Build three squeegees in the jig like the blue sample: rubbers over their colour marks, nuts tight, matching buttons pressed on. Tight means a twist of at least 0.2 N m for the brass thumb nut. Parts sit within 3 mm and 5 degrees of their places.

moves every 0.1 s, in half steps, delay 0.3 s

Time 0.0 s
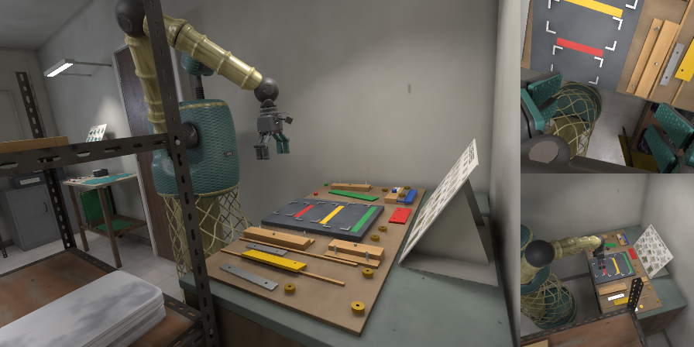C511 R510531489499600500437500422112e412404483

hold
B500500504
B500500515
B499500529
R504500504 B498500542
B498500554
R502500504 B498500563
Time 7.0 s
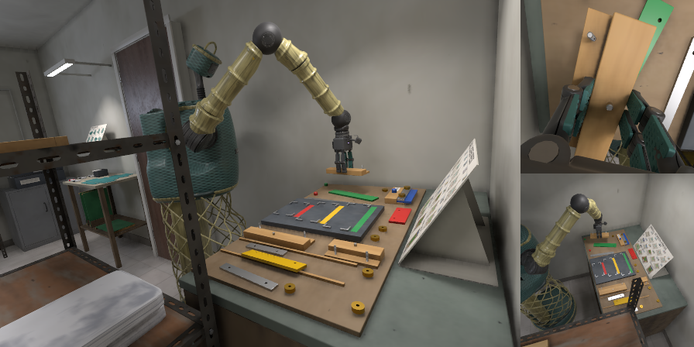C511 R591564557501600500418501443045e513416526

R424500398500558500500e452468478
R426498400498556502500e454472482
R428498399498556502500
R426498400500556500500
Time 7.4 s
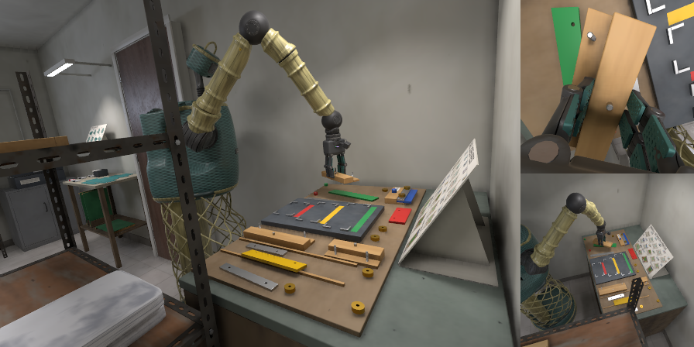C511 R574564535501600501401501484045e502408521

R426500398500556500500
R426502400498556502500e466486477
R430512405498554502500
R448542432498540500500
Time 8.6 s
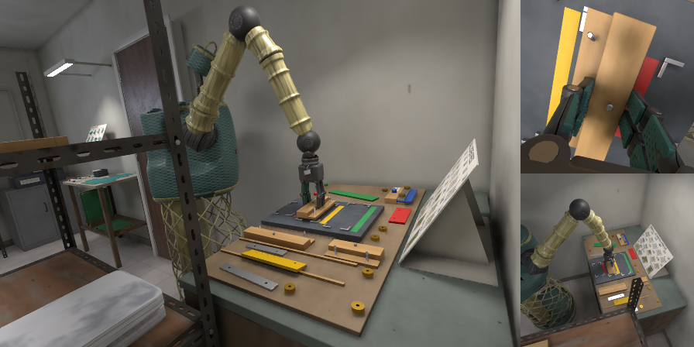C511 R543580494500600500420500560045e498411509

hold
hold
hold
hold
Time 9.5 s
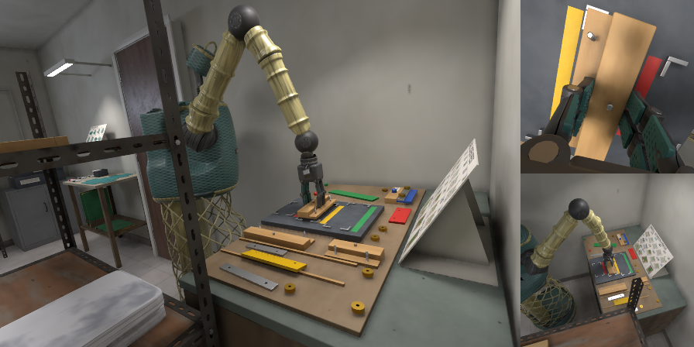C511 R544579494508600498420508560045e497409510

R498504494
R498502500496500502500
R498504504492500505500
R498502506492500505500
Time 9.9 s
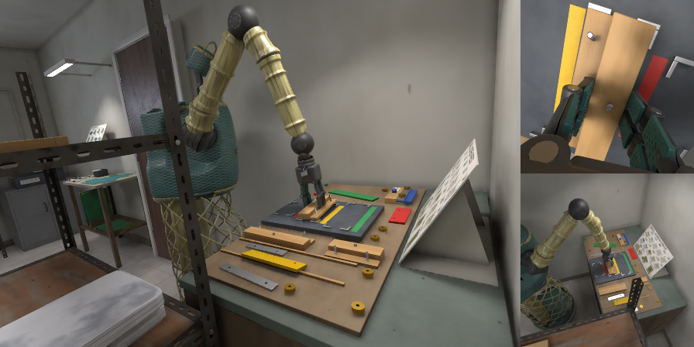C511 R544581494510599498421509560045e497410508

R496500506
R494500502502500502500
R498500500504500506500
R500502500507500511500e489510465
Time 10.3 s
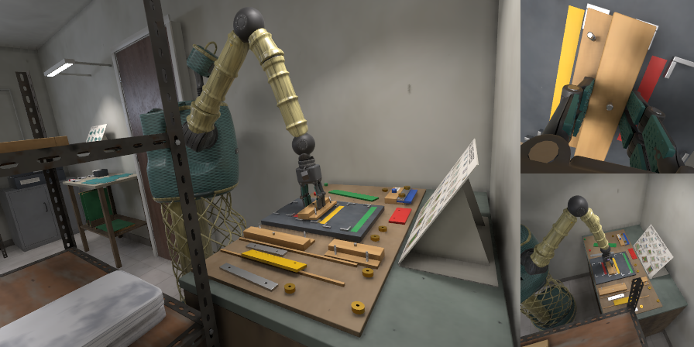C511 R544581495507600493421510560045e502410515

R502502500509500511500
R500502500507500507500
R500502502
R502502502
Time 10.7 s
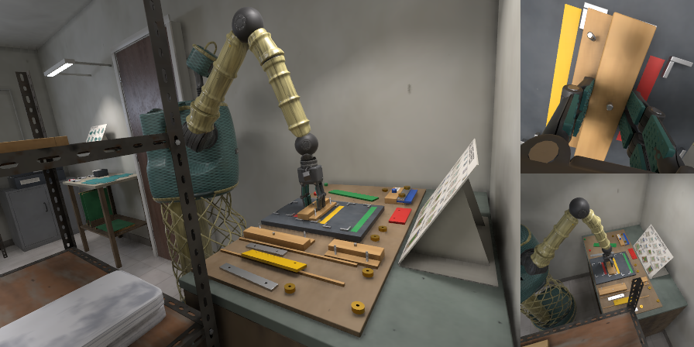C511 R544582494501600498420502560045e500412509

hold
hold
R500498500
R500500502500500498510
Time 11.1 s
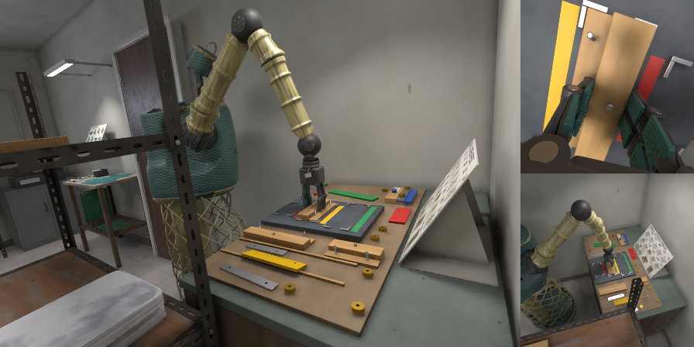C511 R544583494499600499420500561045e500413508

R500500502
hold
hold
R500496500
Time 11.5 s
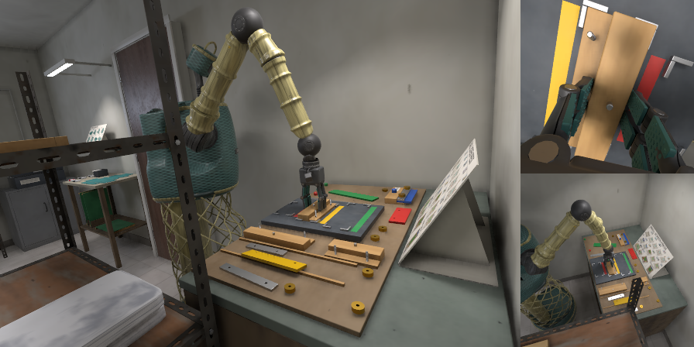C511 R544583494500600499420501561055e500413508

R500480500
R498460500500498500500
R492436495500492500500
R480426481500480500500
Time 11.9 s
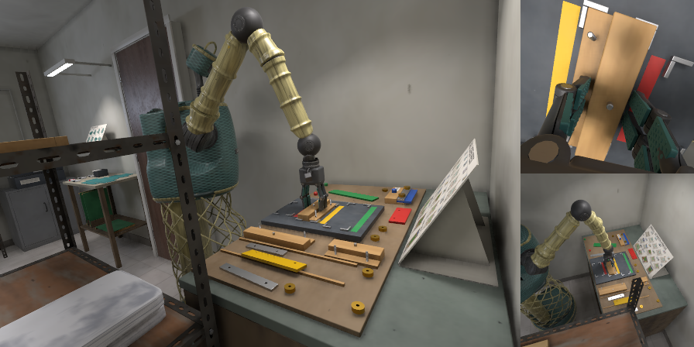C511 R544581494500600499420500561055e499412508

R456446455500452500500
R432476429500428502500
R421496416500416502500e389510392
R419500414500414502500
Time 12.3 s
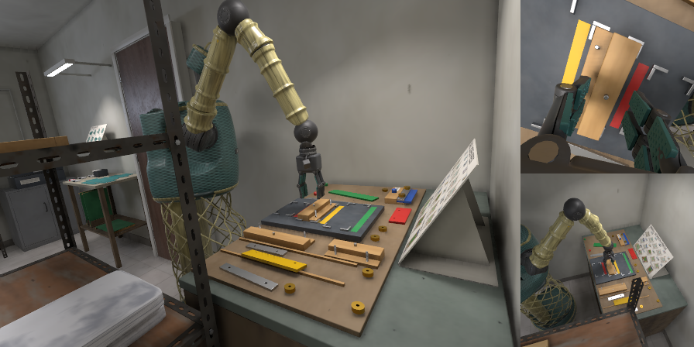C511 R539567490501600499410501544055e483404504

R419500418500414500500
R422500422500414500500e372534406
R430502429498424502500e386538423
R439504437498436502500e407532445
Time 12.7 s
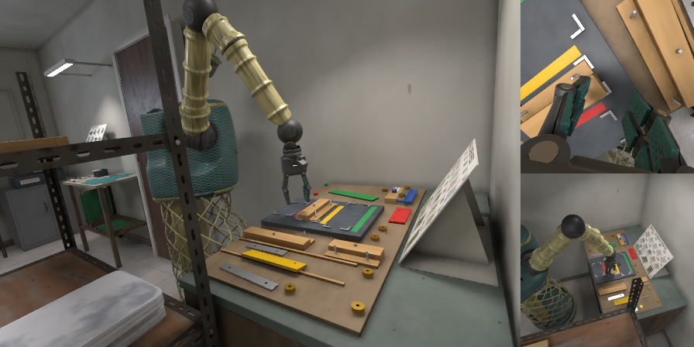C511 R522567471501600501402501481055e456407481

R447510444498442502500e450512478
R454528453498450502500e500504496
R465546465498460502500e530508498
R480546481498478500500e550506502
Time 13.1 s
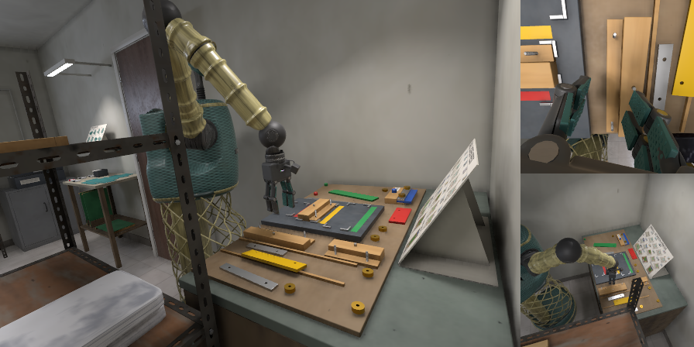C511 R507568457500600502424501435055e435414469

R493536493e555500510
R498518500e537498509
R500504502
hold
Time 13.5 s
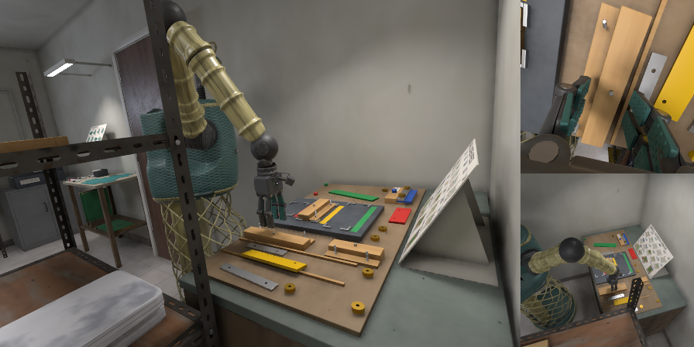C511 R502578452500600501438501422055e444415469

hold
R498512500e527500508
R498526500498500502500e549502512
R500532502e546512502
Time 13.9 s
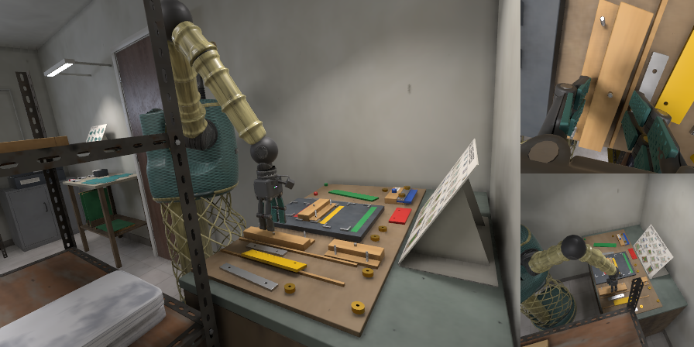C511 R502578452500600501438501422055e445415469

R500534502e534518493
R498528500e525516492
R498520500e518512495
R500508502e508506497
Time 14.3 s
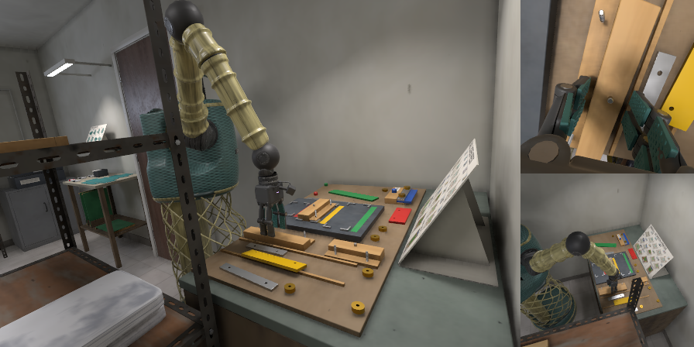C511 R502585452499600500438499422055e455418470

Re502502500
hold
hold
R500500500500500500460
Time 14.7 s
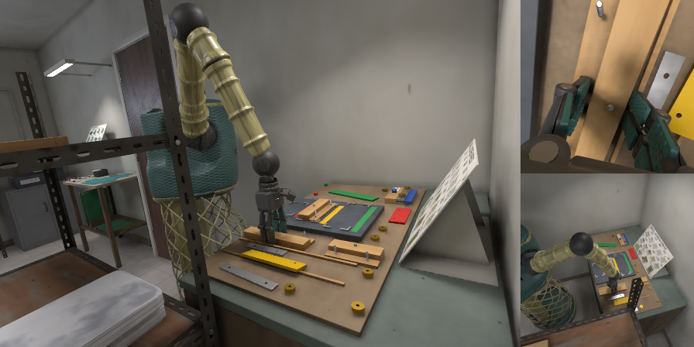C511 R502587452499600500438499422055e457419469

R500500500500500500460
R500498502500500500460
R500498502500500500490
R500498502500500500490
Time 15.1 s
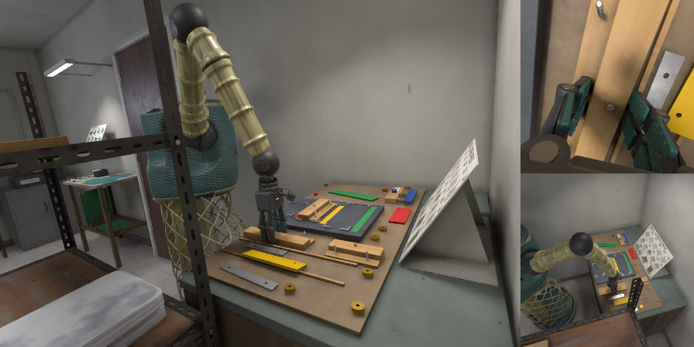C511 R502587452499600500438499422045e457419469

R500498502500500500490
R500494502
R500476500
R500450500
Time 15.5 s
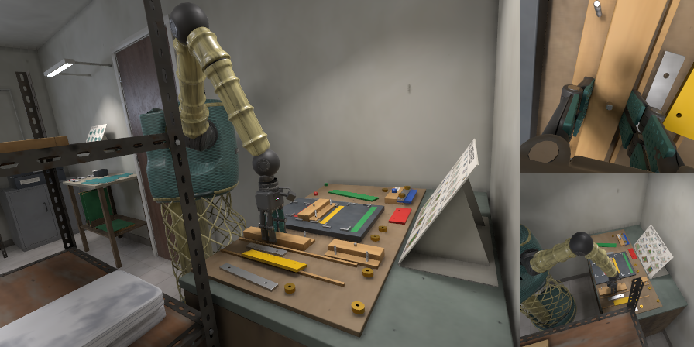C511 R502587452499600500438499422045e457419469

R502420504500504500500
R513400509500510500500e462438553
R548410522500532500500e513444567
R583436536500556500500
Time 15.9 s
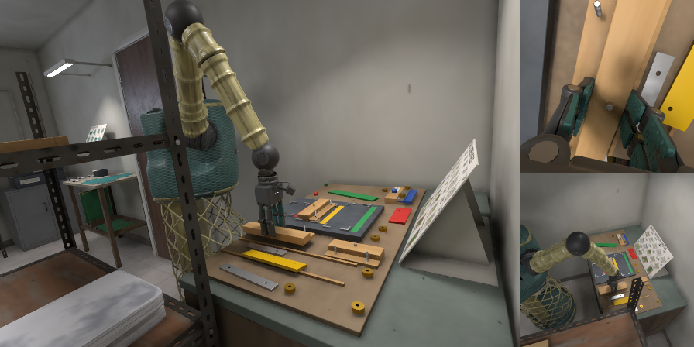C511 R502578452499600500437500423045e450413472

R606468542500568502500
R612490543500574500500
R612498545500576498500
R610498545500576498500
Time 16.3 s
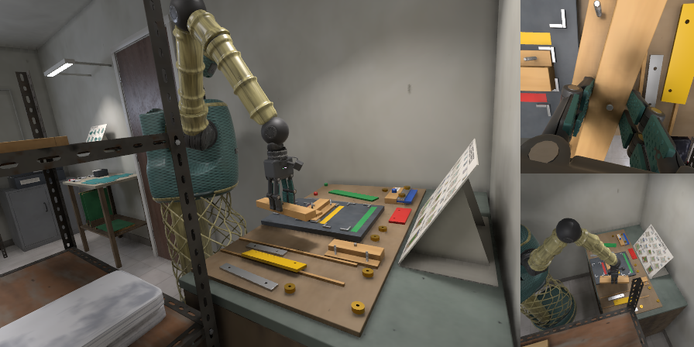C511 R518563458498600500413499451045e461404488

R612496545500576498500e598516568
R614498545500574498500
R612500545500574498500
R606508542500572498500
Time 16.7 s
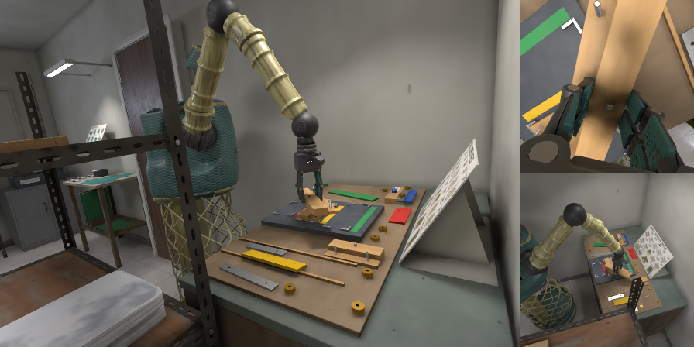C511 R542563467498600500400498507045e486406503

R579540532500554498500
R548570520500532498500
R520570504500516498500
R506550498
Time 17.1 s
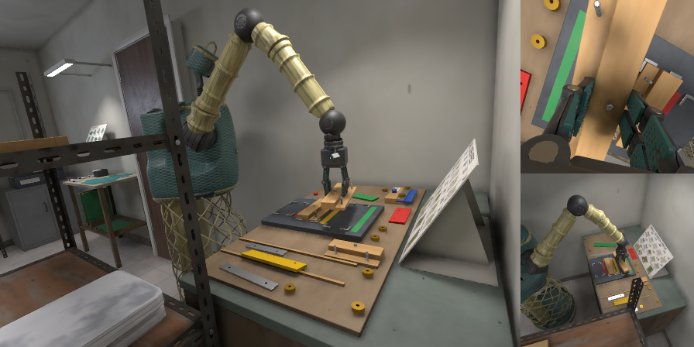C511 R564567476498600501416498555045e507413518

R498524500
hold
hold
hold
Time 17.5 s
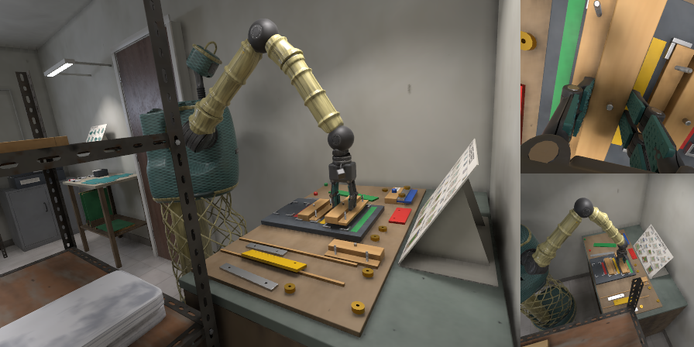C511 R567579476499600501420499560045e514421517

hold
hold
hold
hold
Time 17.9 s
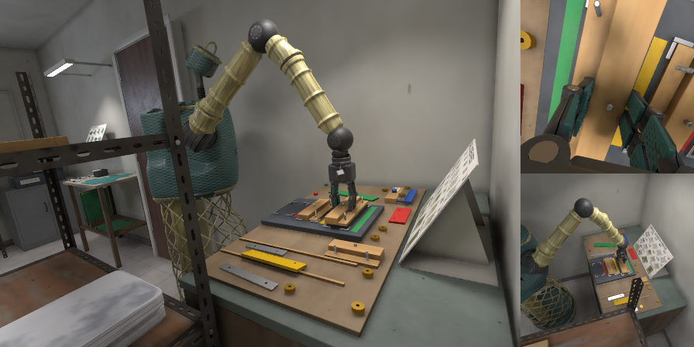C511 R567579476499600501420499560045e514421517

R498498500
hold
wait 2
R502494504497500490500
R503494508494502480500
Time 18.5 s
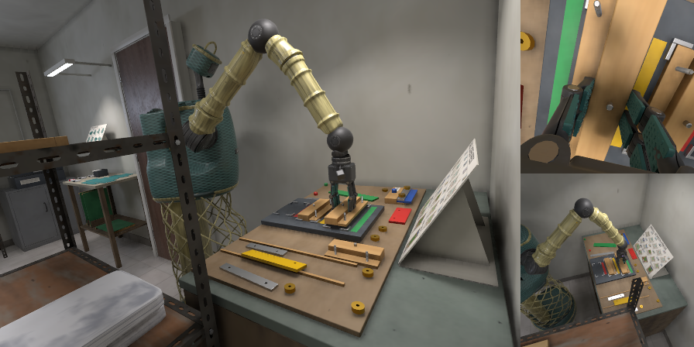C511 R567579476499600501420499560045e514421517

R500498506
R498506502498500494500
R500508498
R498504496
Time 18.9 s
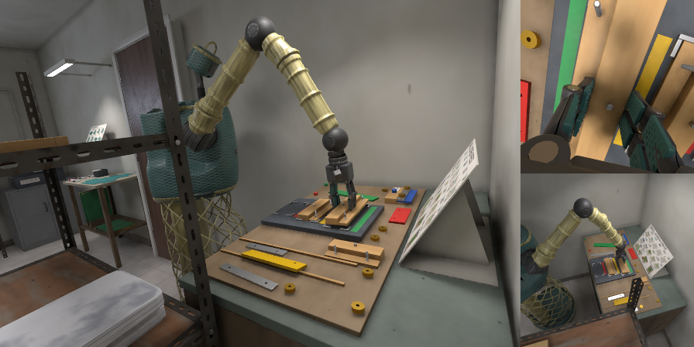C511 R567579477508600498421508561045e511419515

R498502498498500502500
R498504502494500504500
R498502506
R496498506498500502500
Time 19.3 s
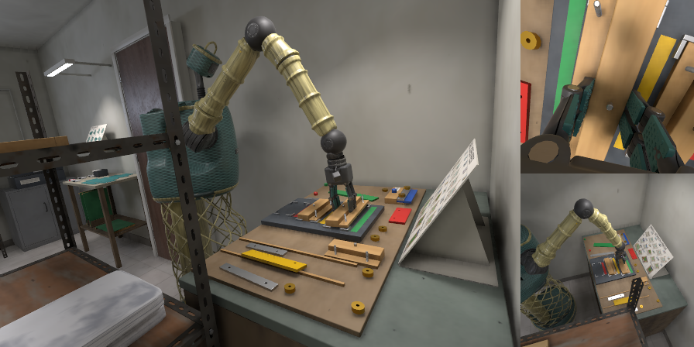C511 R567581476508600497421508561045e512420515

R496498502502500504500e500502494
R498500500504500506500e501506488
R498502500507500509500
R500502500509500511500
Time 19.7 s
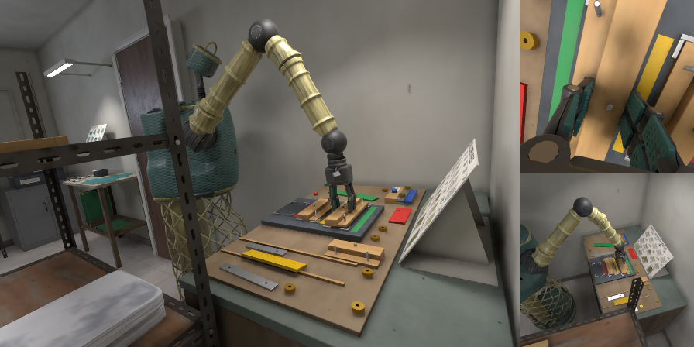C511 R567581477505600495421507561045e514420518

R500502502507500507500
R500502502
R500500502
hold
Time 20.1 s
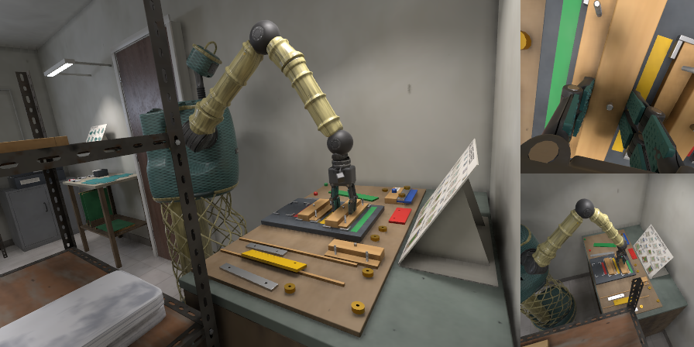C511 R567582477499600501421498561045e515423516

hold
hold
R498500502500500500510
hold
R500498502
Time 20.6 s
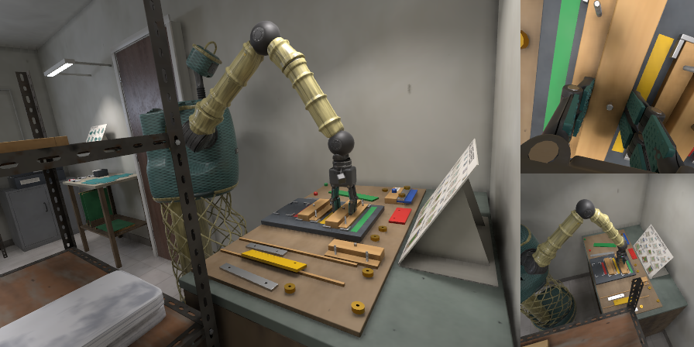C511 R567583477499600501421498561045e516423516

hold
R500490500
R498472500
R498448494500496500500
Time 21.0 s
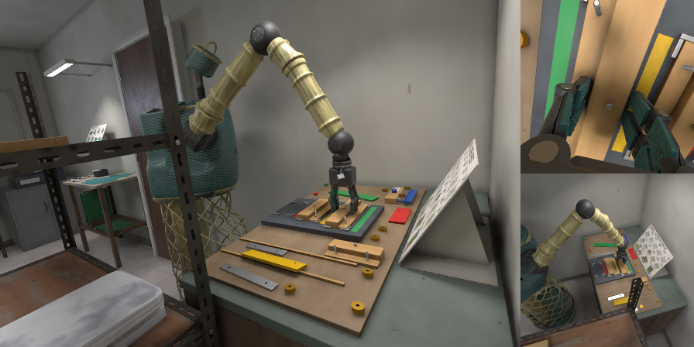C511 R567582477499600501421498561055e516423516

R495426484500486500500
R491432459500466500500
R484462421500438500500
R479490391500420500500
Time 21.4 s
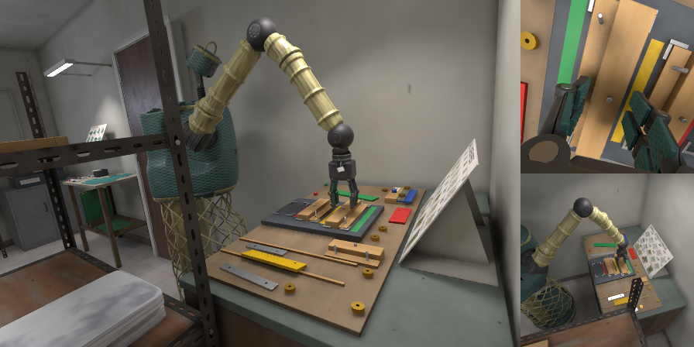C511 R567572475499600501418499557055e510417517

R481500383500414500500e434526379
R479500387500412500500e430534379
R479498389498412498500e429538385
R479498389498414498500e429544393
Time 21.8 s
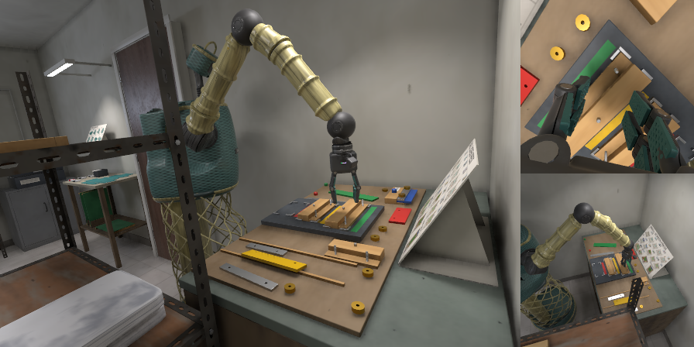C511 R563567454499600501400499505055e496418496

R479502387500414500500e428554399
R482516401500424500500e441558412
R486538427498442498500
R493548458498464498500
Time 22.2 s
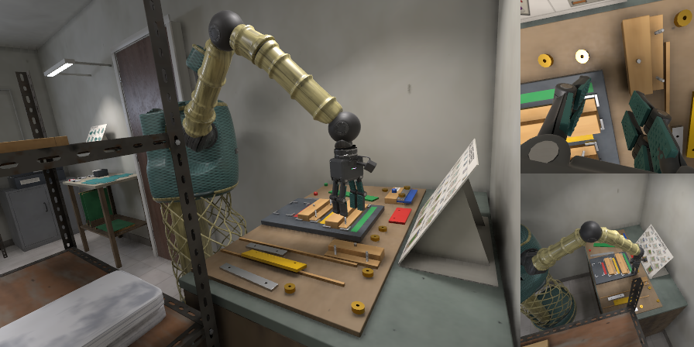C511 R558567429499600501419500442055e480428472

R497542488498486500500
R500524504
R501508510
hold
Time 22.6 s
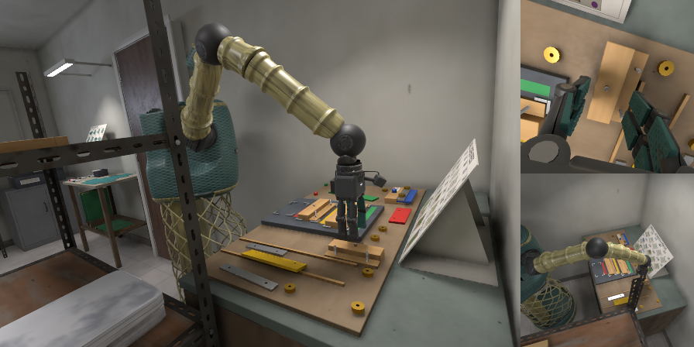C511 R555577417499600501440501420055e476438462

hold
hold
R500500500
hold
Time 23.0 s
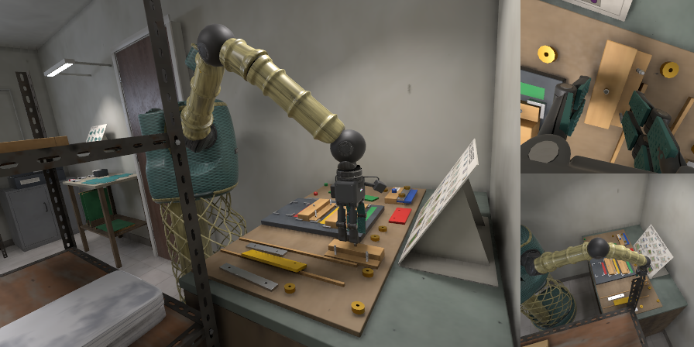C511 R555578418500600500439500421055e477438463

R499506492
hold
hold
hold
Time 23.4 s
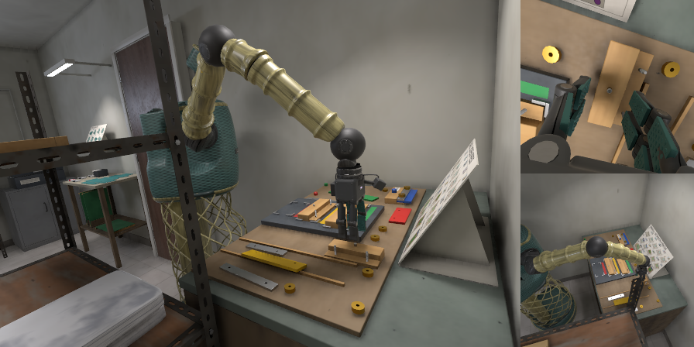C511 R555578418500600500439500421055e477439462

hold
R501508508
R502522506
R502532502500498500500
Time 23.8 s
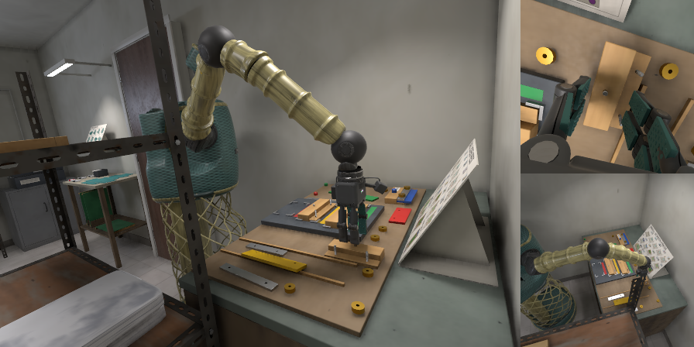C511 R555578418500600500439500421055e477439462

R500536498
R498532496
R500520500
R502506504
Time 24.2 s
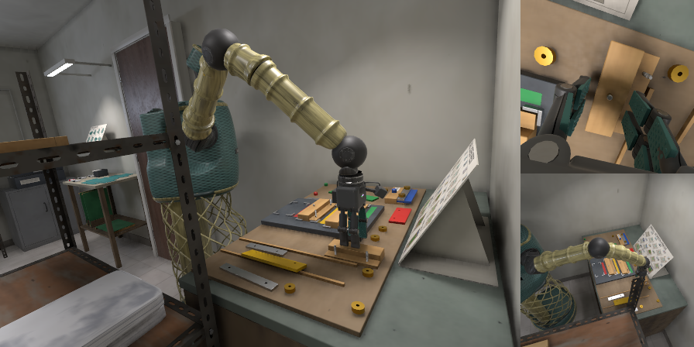C511 R556584418499600500440500420055e480443461

hold
hold
hold
hold
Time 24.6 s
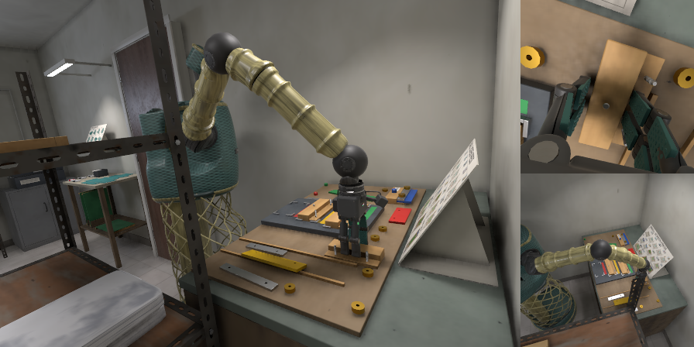C511 R556587418500600500440500420055e481445460

hold
R498504498
R498504498
R500500502
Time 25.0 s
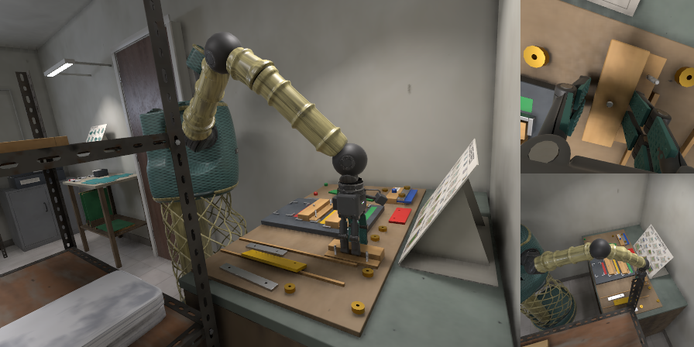C511 R556587419500600500440500420055e481445460

hold
hold
hold
hold
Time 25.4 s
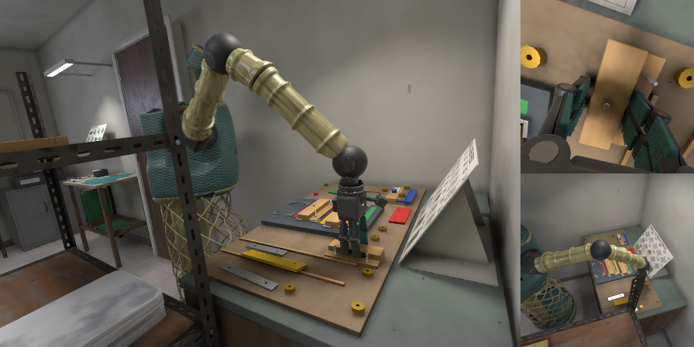C511 R556588418500600500440500420055e481445460

hold
hold
R498496504
hold
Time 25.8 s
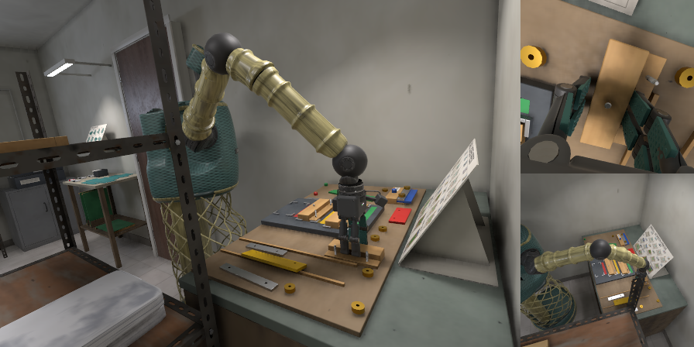C511 R556588418500600500440500420055e481445460

R500498502
hold
hold
R500498502500500500460
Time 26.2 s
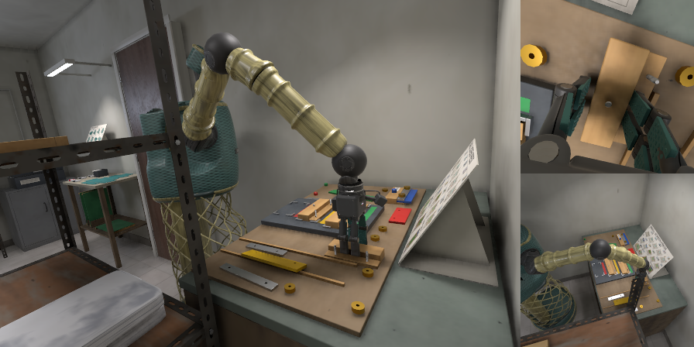C511 R556588418500600500440500420055e481445460

R498498502500500500460
R498498502500500500460
R500498502500500500460
R500498502500500500490
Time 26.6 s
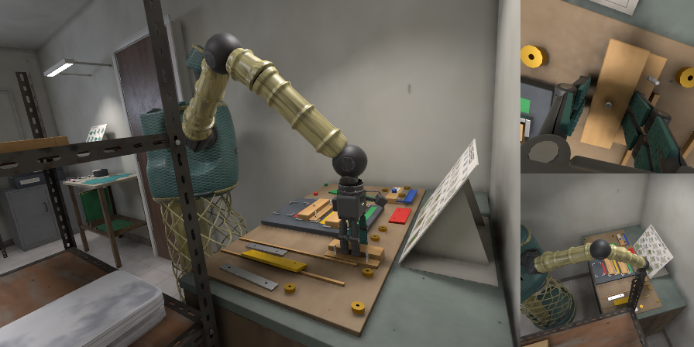C511 R556588418500600500440500420045e481445460

R500498502500500500490
R500498500500500500490
hold
R500486502
R500466502e484482503
R498436504e475466508
R495408508500498500500e465448515
